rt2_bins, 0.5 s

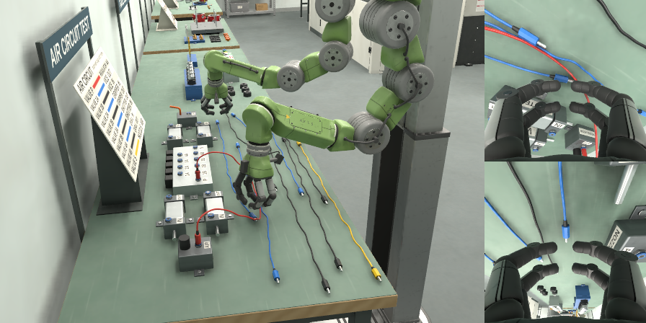R 459 -517 49, -2 -37 -93, 100 -6 0, 20, tips 18 -18 130, 18 18 131, -18 17 131, -18 -18 131. L 443 243 46, 13 11 -99, -47 88 4, 13, tips 18 15 130, 18 -14 130, -18 -14 130, -18 14 131. Base. Camera 614 1318 709, -12 -89 -44, -99 15 -4

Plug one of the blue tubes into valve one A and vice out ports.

0 128 128 128 128 128 128 214 128 128 128 128 128 128 128 128 128 128 128 128 129 132 131 139 113 217 214 128 131 128 128 126 128 128 126 128 128 130 128 128 128 128
